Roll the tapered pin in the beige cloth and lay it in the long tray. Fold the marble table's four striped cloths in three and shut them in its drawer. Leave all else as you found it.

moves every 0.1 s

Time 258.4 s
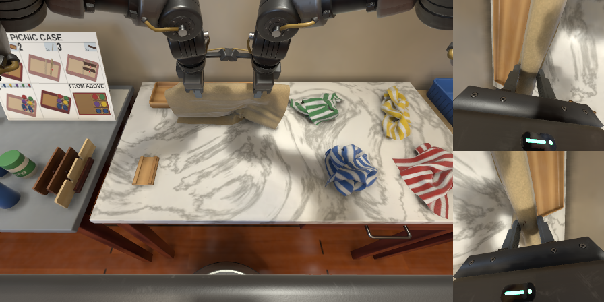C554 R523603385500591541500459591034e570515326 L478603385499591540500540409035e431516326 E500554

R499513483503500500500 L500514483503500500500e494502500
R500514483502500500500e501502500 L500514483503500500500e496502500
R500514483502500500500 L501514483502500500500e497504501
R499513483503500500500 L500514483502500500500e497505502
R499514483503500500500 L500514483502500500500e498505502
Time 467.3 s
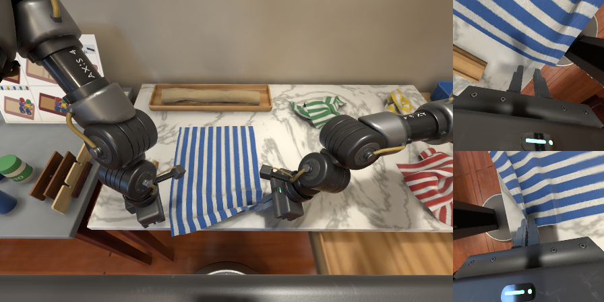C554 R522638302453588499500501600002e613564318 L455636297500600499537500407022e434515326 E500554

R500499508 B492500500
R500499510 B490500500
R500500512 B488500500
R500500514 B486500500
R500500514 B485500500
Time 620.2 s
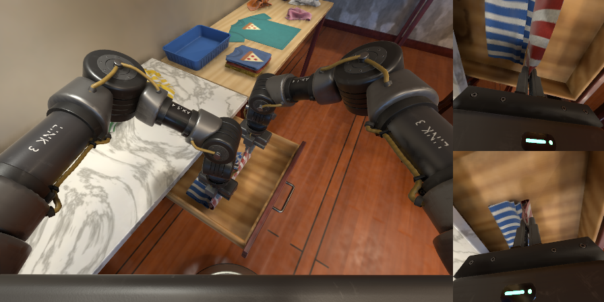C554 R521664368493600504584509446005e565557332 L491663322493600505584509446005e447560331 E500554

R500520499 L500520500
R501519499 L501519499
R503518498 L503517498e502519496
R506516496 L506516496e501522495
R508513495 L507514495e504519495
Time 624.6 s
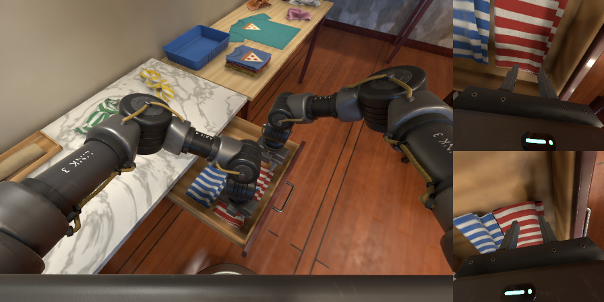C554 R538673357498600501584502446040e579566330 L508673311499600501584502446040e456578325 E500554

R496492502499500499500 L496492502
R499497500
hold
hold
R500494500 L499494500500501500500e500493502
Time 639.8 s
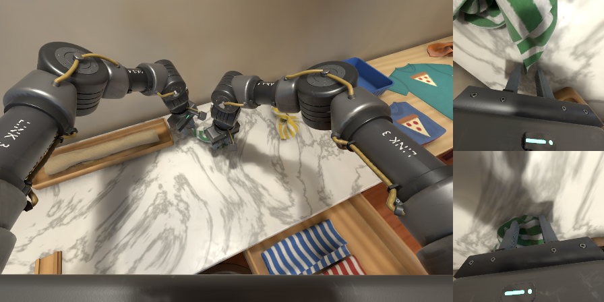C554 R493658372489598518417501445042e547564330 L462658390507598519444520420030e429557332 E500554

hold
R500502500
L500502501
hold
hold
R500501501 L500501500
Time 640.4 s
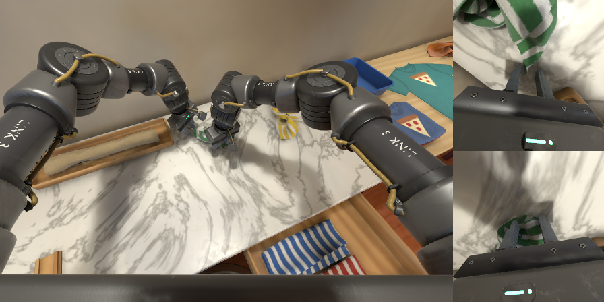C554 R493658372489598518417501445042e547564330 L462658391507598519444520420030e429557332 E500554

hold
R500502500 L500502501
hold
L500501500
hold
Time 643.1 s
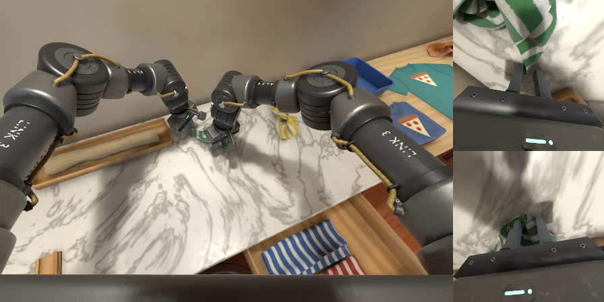C554 R493658373489598517416501445030e547564330 L462658390507598519444520419024e429557332 E500554

hold
R500501500500500501496 L500501501501500500495
L500502501
R500502500500500500497 L500502501500500500500
L500501501
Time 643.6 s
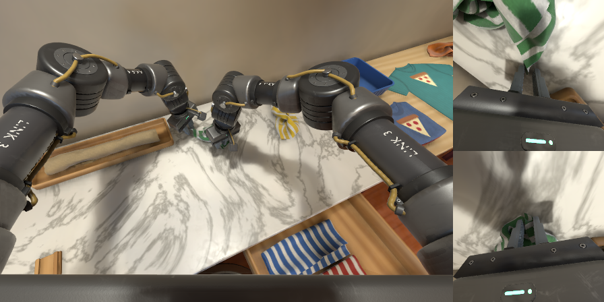C554 R493658372489598518416500445020e548564330 L462658390507598519444520420019e429557332 E500554

R500502501499500500497 L500501501500500500497
hold
R500501500500500500496 L500501501500500500497
hold
R500502500500500500497 L500501500
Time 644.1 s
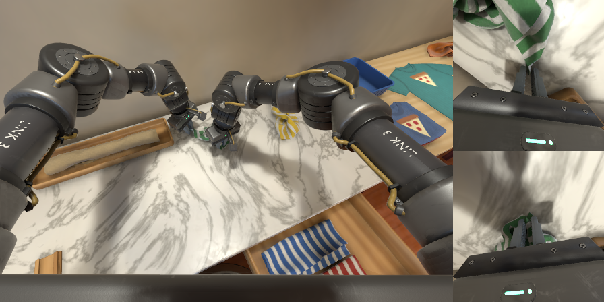C554 R494658372489598518416501445014e548564330 L462658391507598519444520419013e429558332 E500554

hold
R500501500500500500494 L500501500500500500487
R500501500500500500494
L500501501
R500502500
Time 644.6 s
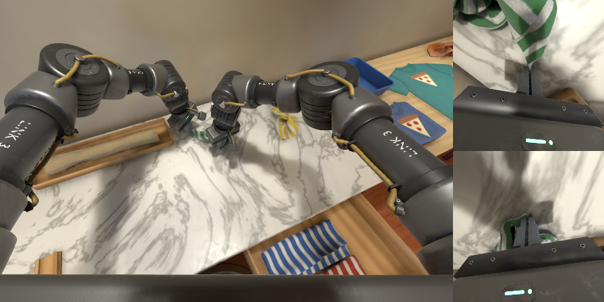C554 R493658372489598518416501445003e548564330 L462659391507598519444520419002e429558332 E500554

L500501500
R500501500
L500502500
hold
hold
R500502501
L500501500
hold
R501501500 L500502500
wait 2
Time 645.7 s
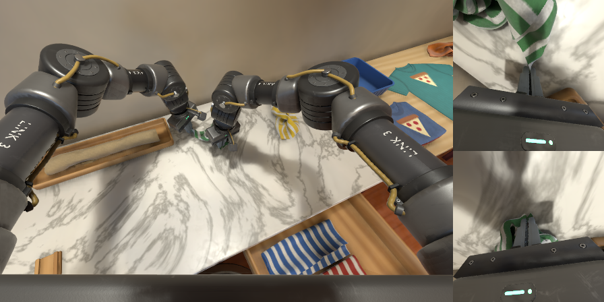C554 R493658372489598518416501445003e548564330 L462659391507598519444520420002e429558332 E500554

R500502501
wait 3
R500501500
hold
hold
R500502501
L500501500
hold
L500502501
R501501500
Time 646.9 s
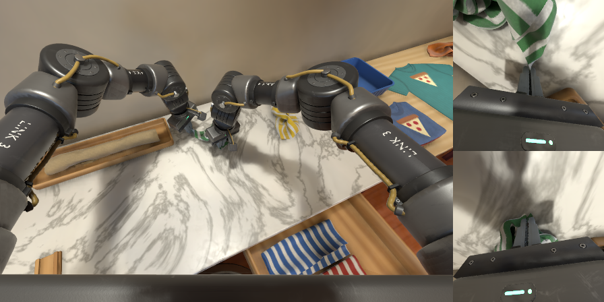C554 R493658372489598518416501445003e548564330 L462659391507598519444520419002e429558332 E500554

hold
R500502501 L500501501
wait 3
L500502500
hold
R500501500
hold
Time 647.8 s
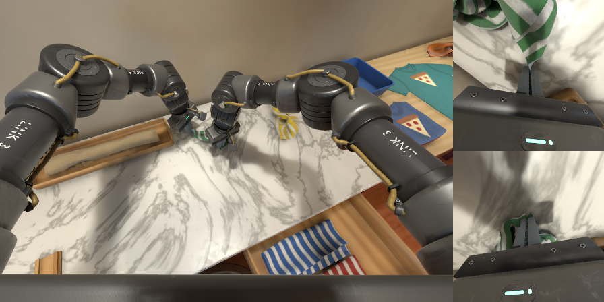C554 R493658372489598518416501445003e548564330 L462659391507598519444520420002e429558332 E500554

hold
R501502501 L500501500
hold
hold
R500501500 L500502501
hold
hold
R500502501 L500501501
hold
hold
hold
L500502500
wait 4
L500501500
hold
L500502501
hold
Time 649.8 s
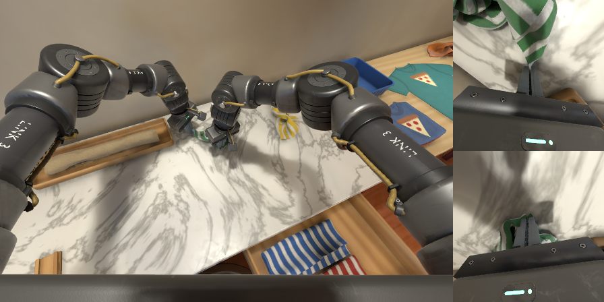C554 R493658372489598518416501445003e548564330 L462659391507598519444520419002e429558332 E500554

R501501501
hold
hold
R500500500 L500501500
R501495500500499500500 L500495500
R503489500500498499500 L499489499500499500500
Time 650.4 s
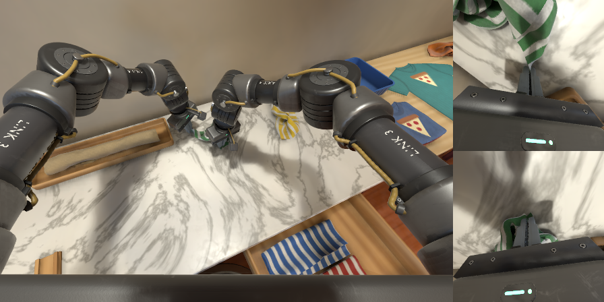C554 R494657372489598518417501444003e548564330 L462657390507598519444520419002e429557332 E500554

R504483499500497499500 L499482498501498499500
R504480497501496499500 L499478497
R505478498501496499500 L499477497500498500500
R506479498500497498500 L499477497500498500500
R507475498501497496500 L500475497500496499500
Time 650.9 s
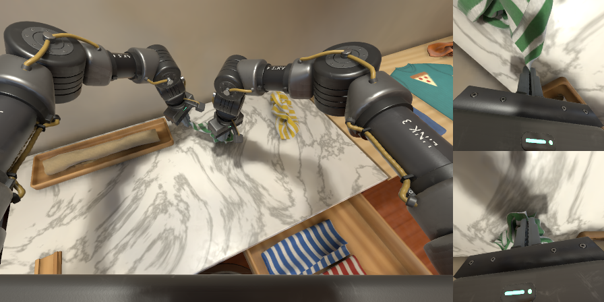C554 R496647371490598518420503440003e552556332 L462647389507598520447521418002e424549332 E500554

R508472497501497494500 L499471496500495498500
R508469497501497493500e496472500 L499468495500494498500
R508468496501497493500 L499468495500493498500
R509467497501497492500 L500468495500493498500
R509468497501498492500e492468496 L500468496501494498500
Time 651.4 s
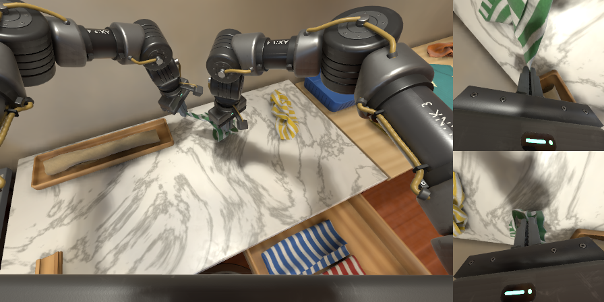C554 R501630370502598521425515435003e551543332 L462630386509597522458524412002e417539330 E500554

R509468497502498493500e492462494 L500468495501494499500e492477495
R510467497502497493500e494461493 L499468494501493499500e493477494
R512465497503494494500e503463493 L499465492503493499500e489475492
R513465497504492496500e511465493 L500465490504493499500
R513463497505492498500e514462491 L501464488505492498500
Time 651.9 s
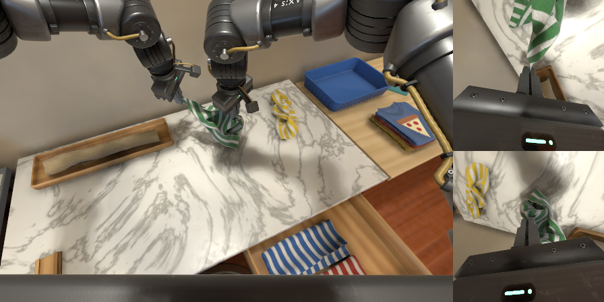C554 R507611368509596527434526430003e552523328 L462611382509596528470529409002e412526327 E500554

R512464497506492498500e513462489 L503464487506492498500
R511464496506491497500 L501463486506493498500
R510463496506491498500 L502463486506493498500
R511463497505491498500 L502464487506493499500
R513464497505491498500 L503465487505493499500
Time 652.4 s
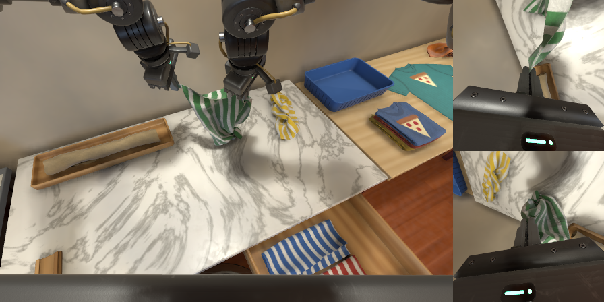C554 R513592367507592539447536423003e560506323 L463592375507591540483541410002e406514321 E500554

R513465496506492498500e518473485 L505464486506493499500
R513465495507493498500e517473484 L507464485507494499500
R512465494508494498500e518475483 L508465484507495499500
R513465493508495499500e520477483 L509466485507495499500e510468485
R513466493507494499500e520478482 L510466485507495499500e514463481
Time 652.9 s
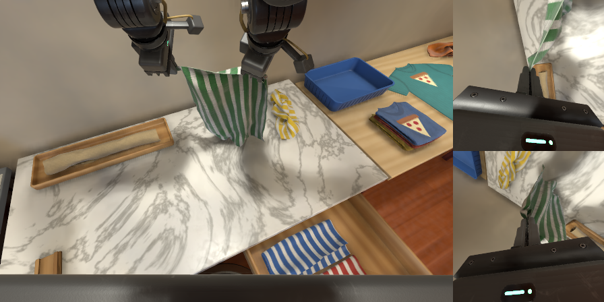C554 R519573364504586552458548423003e570493314 L467573367504585552493552415002e408501315 E500554

R513465494507494499500 L510465485507495500500e515465480
R513468494507495499500 L510467485507496500500e515466478
R511472494506495499500 L508472486506496500500e515470479
R507477496505496499500 L505478489505497499500e511478484
R505484498503498499500 L503485494503498499500
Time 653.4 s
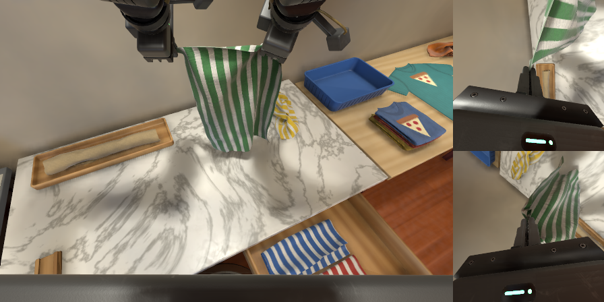C554 R524559361500580560465556425003e579484306 L470559361501579561499561421002e414484304 E500554

R502492500502499499500 L502492498502499500500
hold
R500500500500500500500
hold
hold
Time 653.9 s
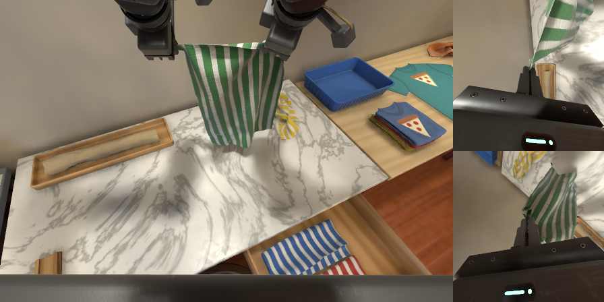C554 R525557361500579561466558426003e580483304 L471558360500578562500562422002e416483303 E500554

hold
R500500500
L499500500
hold
hold
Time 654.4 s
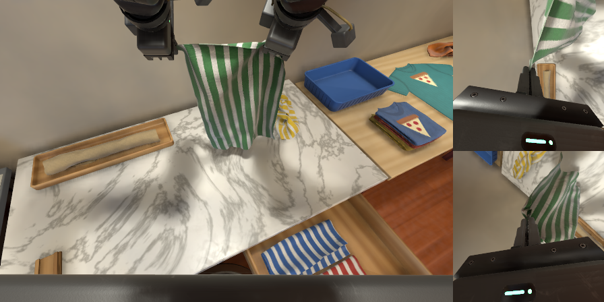C554 R525557361500579561466558426003e580483304 L471558360500578562500562422002e416483303 E500554

hold
hold
hold
hold
hold
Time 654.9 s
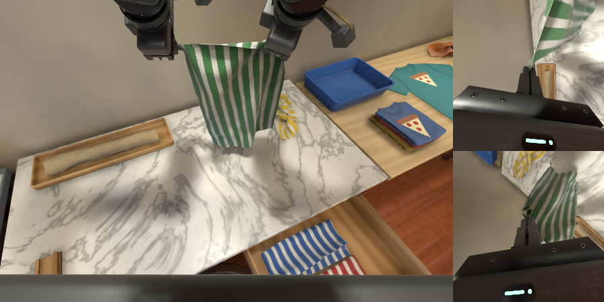C554 R525557361500579561466558426003e580483304 L471558360500578562500562422002e416483303 E500554

hold
hold
hold
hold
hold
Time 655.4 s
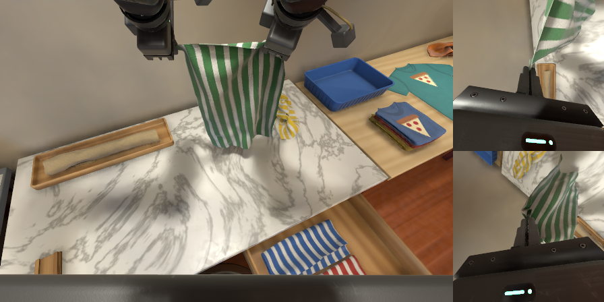C554 R525557361500579561466558426003e580483304 L471558360500578562500562422002e416483303 E500554

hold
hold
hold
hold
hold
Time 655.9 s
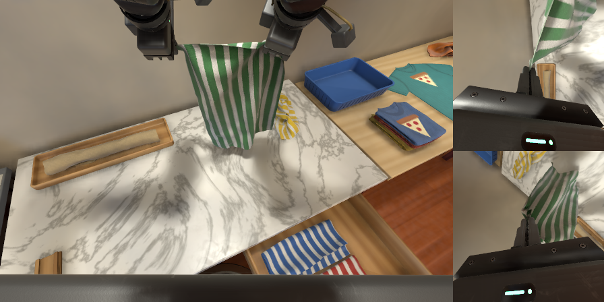C554 R525557361500579561466558426003e580483304 L471558360500578562500562422002e416483303 E500554

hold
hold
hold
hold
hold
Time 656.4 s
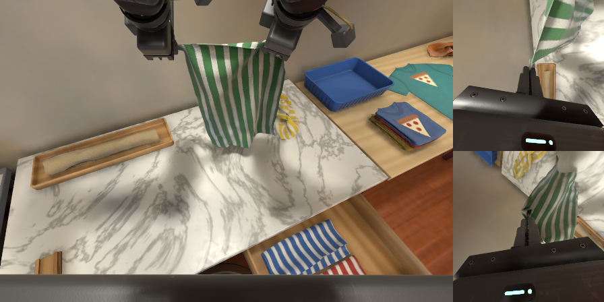C554 R525557361500579561466558426003e580483304 L471558360500578562500562422002e416483303 E500554

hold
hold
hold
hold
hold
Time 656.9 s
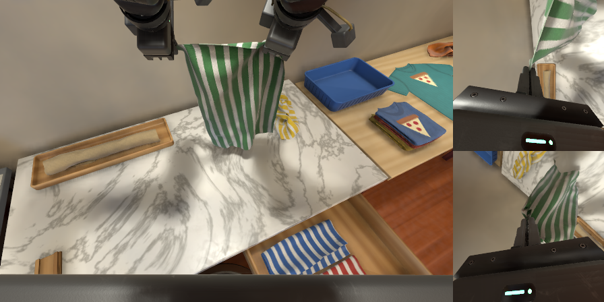C554 R525557361500579561466558426003e580483304 L471558360500578562500562422002e416483303 E500554

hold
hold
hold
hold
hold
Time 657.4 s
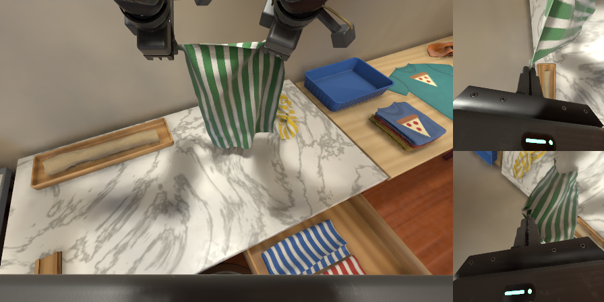C554 R525557361500579561466558426003e580483304 L471558360500578562500562422002e416483303 E500554

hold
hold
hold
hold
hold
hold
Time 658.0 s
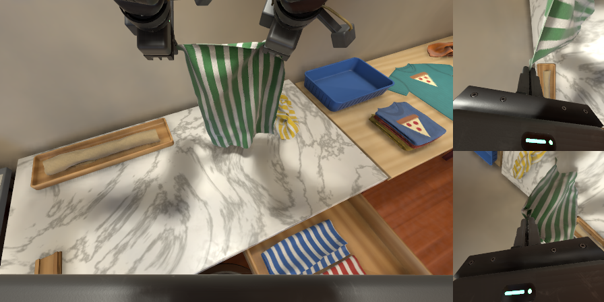C554 R525557361500579561466558426003e580483304 L471558360500578562500562422002e416483303 E500554

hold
R497502504500499500500 L497499504
R493504508500499499500 L493499508
R490506512500498499500 L490499512
R487508514500498498500 L488498515
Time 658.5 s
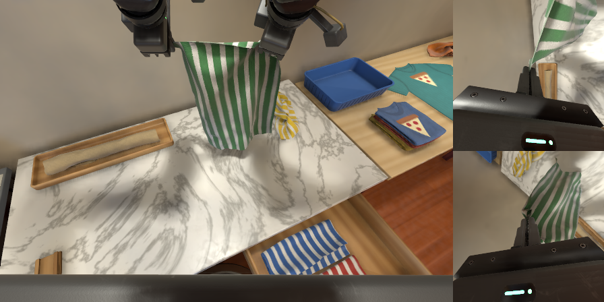C554 R523559364500579561467558425003e578484306 L468557363500578562499562422002e413484304 E500554

R487508514500498498500 L487498516500499499500
R487507513500498498500 L487498515
R488507513500498499500 L488498514
R489507513501498499500 L489497514
R490507512501498499500 L490498513
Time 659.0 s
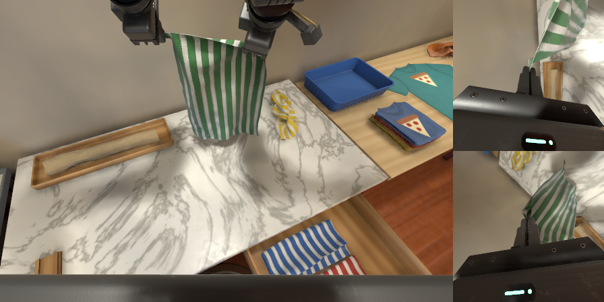C554 R516563371500579561472559424003e571489311 L462556371500579562501562421002e408487305 E500554

R491505510500498499500 L491498510500500500500
R495503505 L495499506
hold
hold
R501499499
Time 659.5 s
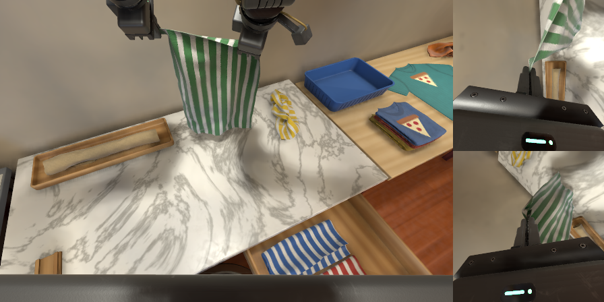C554 R514565374500579561474559424003e568490312 L460556374500579562500562421002e407488305 E500554

hold
hold
R499500501
hold
hold
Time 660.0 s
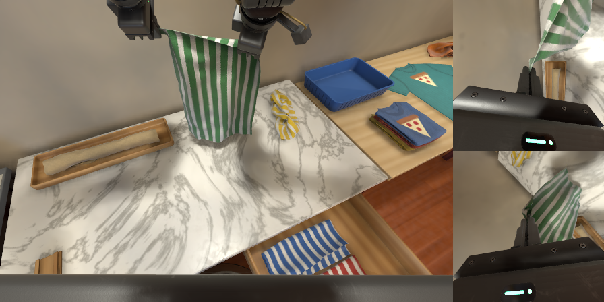C554 R514565374500579561474559424003e568490312 L460556374500579562500562421002e407488305 E500554

hold
hold
hold
hold
hold
